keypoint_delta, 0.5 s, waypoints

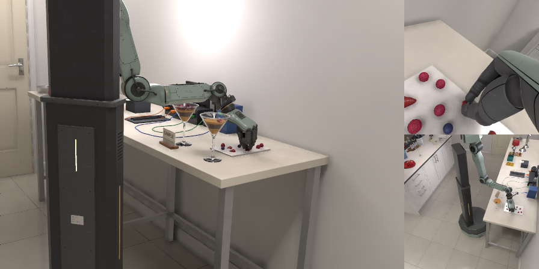R 213 447 1745, 14 98 16, 80 -1 -60, 0, tips 20 45 149, 22 68 150, 8 53 87, -13 48 78. Base. Camera 478, 1 23 97, 100 -5 0

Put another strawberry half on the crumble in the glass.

R507501495504500497501500494t500501500i500499500m500500500r500500500 B500500500
